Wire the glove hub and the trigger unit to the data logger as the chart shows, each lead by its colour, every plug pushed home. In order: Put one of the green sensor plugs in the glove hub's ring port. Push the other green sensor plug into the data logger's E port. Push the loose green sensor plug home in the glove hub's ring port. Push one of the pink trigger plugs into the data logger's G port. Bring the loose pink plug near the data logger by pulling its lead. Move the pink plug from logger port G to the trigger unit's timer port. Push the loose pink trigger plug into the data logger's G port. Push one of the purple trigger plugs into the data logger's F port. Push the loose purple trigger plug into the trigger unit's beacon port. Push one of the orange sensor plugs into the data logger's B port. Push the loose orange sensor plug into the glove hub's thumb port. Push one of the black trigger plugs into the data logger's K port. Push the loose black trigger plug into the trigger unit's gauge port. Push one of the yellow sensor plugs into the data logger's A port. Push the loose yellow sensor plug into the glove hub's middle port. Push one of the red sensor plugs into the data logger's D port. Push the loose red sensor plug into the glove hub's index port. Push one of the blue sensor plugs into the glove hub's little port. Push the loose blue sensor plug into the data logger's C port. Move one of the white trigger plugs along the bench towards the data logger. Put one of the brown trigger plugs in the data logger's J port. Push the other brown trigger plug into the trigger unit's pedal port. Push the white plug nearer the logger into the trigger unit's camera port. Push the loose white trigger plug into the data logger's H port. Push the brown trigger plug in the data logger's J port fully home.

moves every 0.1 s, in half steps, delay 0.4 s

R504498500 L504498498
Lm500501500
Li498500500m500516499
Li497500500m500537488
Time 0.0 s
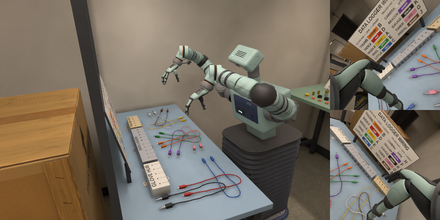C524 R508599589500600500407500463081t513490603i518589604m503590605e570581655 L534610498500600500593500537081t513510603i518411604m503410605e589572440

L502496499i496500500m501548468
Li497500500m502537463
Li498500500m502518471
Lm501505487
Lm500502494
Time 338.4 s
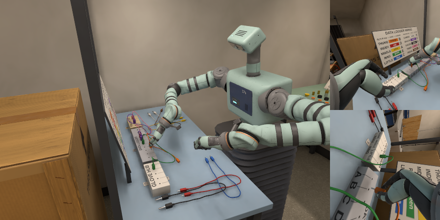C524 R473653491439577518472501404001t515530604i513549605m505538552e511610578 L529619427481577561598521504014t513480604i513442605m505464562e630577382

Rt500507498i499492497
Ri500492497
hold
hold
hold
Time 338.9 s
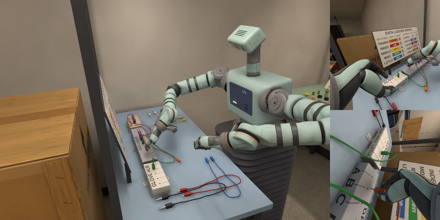C524 R470655490438577517474500404001t514530604i514549605m505538552e511610578 L529619427481577561598521504014t513480604i513442605m505464562e630577382

hold
R503500503502500504500
R506502504503500507500
R509504505505500511500
R509506505505500513500
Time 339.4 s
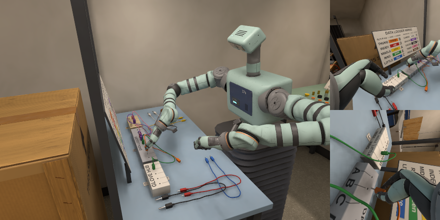C524 R470655490438577517473500404002t515530604i514550605m505538552e511610578 L529619427481577561598521504014t513480604i513442605m505464562e630577382

R506506504
R499504503502500504500
R496504502
R498504501
R500504500
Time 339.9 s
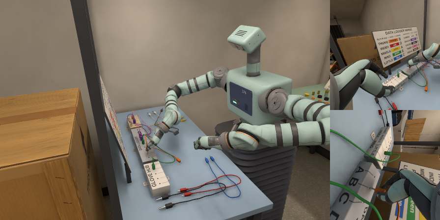C524 R471657491432571520473501404002t515530604i514550605m505538552e512612577 L529619427481577561598521504014t513480604i513442605m505464562e630577382

R503504501
hold
R502500504t501510497i501490497
Rt502512496i502488496
Rt501514495i502487495
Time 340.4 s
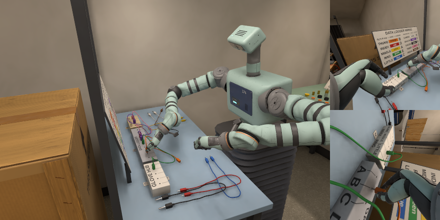C524 R470659490431570520473502404002t514530604i514550605m505538552e512613577 L529619427481577561598521504014t513480604i513442605m505464562e630577382

Rt502516494i503485494
Rt502517493i503483493
Rt502518492i503482492
Rt502518493
hold
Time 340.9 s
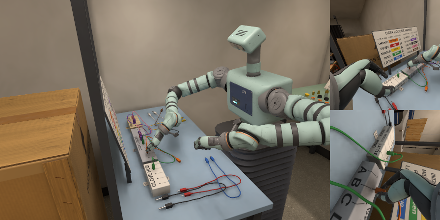C524 R471659490431570520473501404001t514530604i513549605m505538552e512614577 L529619427481577561598521504014t513480604i513442605m505464562e630577382

hold
R500502506500500500500t503518493i495482491
hold
Rt506523489i497477488
R497504508t507529485i501473484
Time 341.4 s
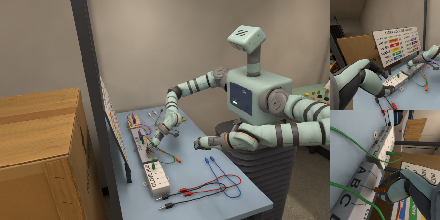C524 R471659490431570520474501404000t513531604i522548605m505538552e512614577 L529619427481577561598521504014t513480604i513442605m505464562e630577382

R496510506i503473485
R499516507i505474486
R499518507
R499520507t507529485
R497520508
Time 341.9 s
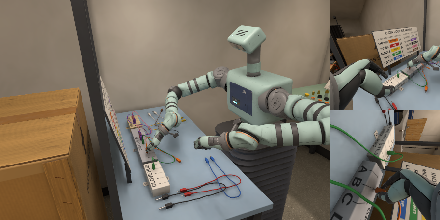C524 R470660491431570520474501404000t514530604i514548604m505538552e513614577 L529618427481577561598521504014t513480604i513442605m505464562e630577382

R494518507t504528485i506473485
R494514507
hold
R497510508
hold
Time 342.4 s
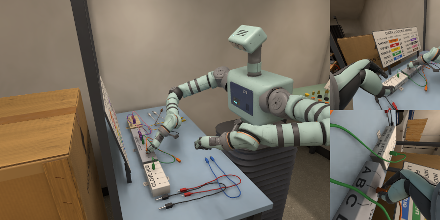C524 R470662491431570519474501403000t513531604i513549605m505538552e513616577 L529619427481577561598521504014t513480604i513442605m505464562e629577382

hold
R496506506
R496504506
R498498505
R499492503
R501490502
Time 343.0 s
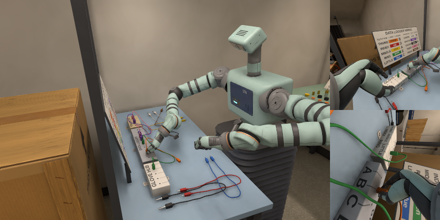C524 R471662491431570519474501404000t512532603i513550605m505538552e513616577 L529619427481577561598521504014t513480604i513442605m505464562e629577382

R501490502
R501490502
hold
hold
hold
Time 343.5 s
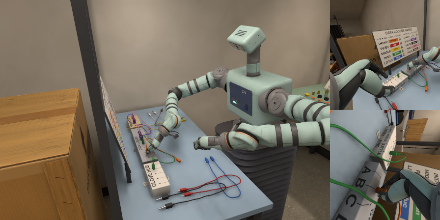C524 R470662491431570520474501404000t513532603i513550605m505538552e513615577 L529619427481577561598521504014t513480604i513442605m505464562e630577382

hold
hold
Rt502526486i506471484
hold
hold
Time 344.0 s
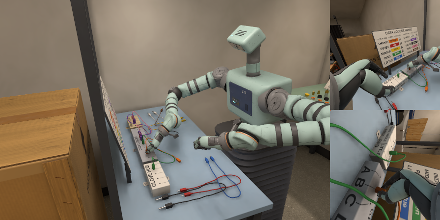C524 R470661491431570520474502404000t514532603i513550605m505538552e513615577 L529619427481577561598521504014t513480604i513442605m505464562e630577382

Rt500514495i502484494
Rt500501500i499500500
Rt500499500i500501500
Rt500499500i500502500
Rt499499499i500502499
Rt499498499i500502499
Rt499492500i500507500m500499504
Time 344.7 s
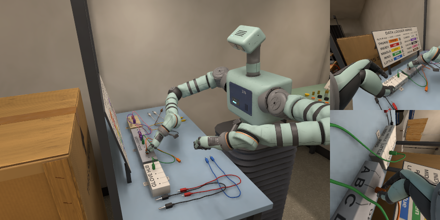C524 R470661491431570520474501404002t515530604i513551605m505538552e513615577 L529619427481577561598521504014t513480604i513442605m505464562e630577382

Rt499492501i500506501m500499503
Rt499494501i500503501m500499507
Rm500499506
Rt499499500m500500506
hold
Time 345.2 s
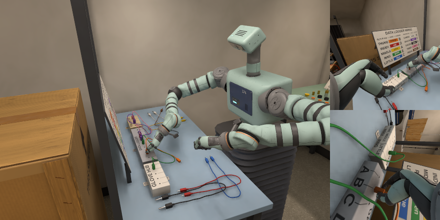C524 R470661491431570520474501404009t514525604i513556605m505537554e513615577 L529619427481577561598521504014t513480604i513442605m505464562e630577382

Rm500500502
R501496502
R506488500
R514478498
R524468496
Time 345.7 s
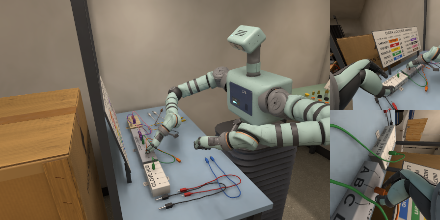C524 R470661491431570520474501404013t513521604i513558606m505537562e513615577 L529619427481577561598521504014t513480604i513442605m505464562e630577382

R534456494499500498500
R539448495497504493500e491476495
R538448497494510481500
R536452503489516468500
R534456508484520455500
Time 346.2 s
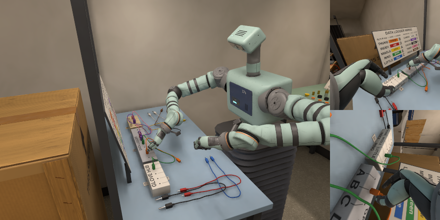C524 R475654489432570520474501404013t513521604i513558606m505536562e512613577 L529619427481577561598521504014t513480604i513442605m505464562e630577382

R529464512478524446500
R525470513473526444500
R523478514470528443500
R521486515468528444500
R519492516465528445500
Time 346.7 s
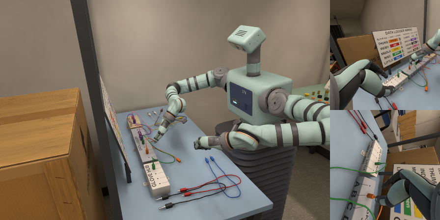C524 R486643490462591517459500409013t513521604i513558606m505536562e510606578 L529619427481577561598521504014t513480604i513442605m505464562e630577382

R520496518462528449500
R520506518459526454500
R522518517458524457500
R525536518460524460500
R525556518462522466500
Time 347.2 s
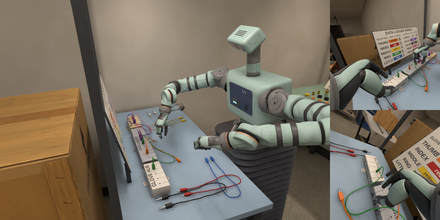C524 R493641493514598489436501423013t513521604i513558606m505536562e513609589 L529619427481577561598521504014t513480604i513442605m505464562e630577382

R526568515464520471500
R525572513469518476500
R520560511475512482500
R514540507483508490500
R508522503490506496500
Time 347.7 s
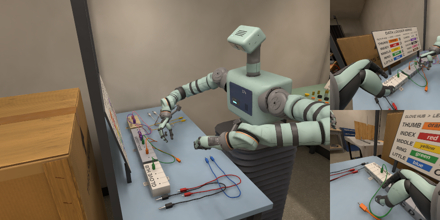C524 R500652495540577449421500439013t513521604i513558606m505536562e526627602 L529619427481577561598521504014t513480604i513442605m505464562e630577382

hold
hold
hold
hold
hold
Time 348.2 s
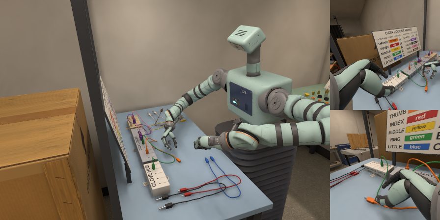C524 R503662496542564436417500445013t513521604i513558606m505536562e535637605 L529619427481577561598521504014t513480604i513442605m505464562e630577382

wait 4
R503498501
hold
hold
R507504495
R512512487499502498500
R517522478499504498500
R523530471500504500500
R522532474500504500500
R518532480498504501500
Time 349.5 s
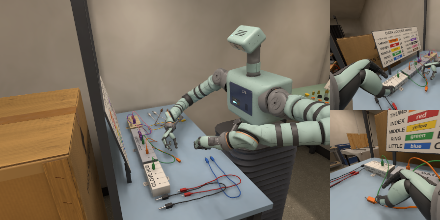C524 R504664495542564436416500445013t513521604i513558606m505536562e536638603 L529619427481577561598521504014t513480604i513442605m505464562e630577382

R511528489
R505520496
R503514501
R501508502
R501502502
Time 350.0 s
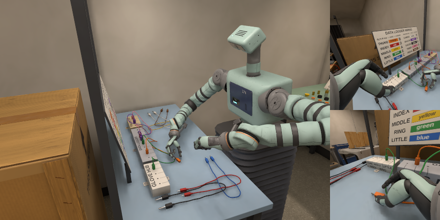C524 R509673488540564434415500448013t513521604i513558606m505536562e541646598 L529619427481577561598521504014t513480604i513442605m505464562e630577382

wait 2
Rt499504500i500494500
hold
Rt499504500i500494500
Rt499504500i500493499
Rt499504500i500493500
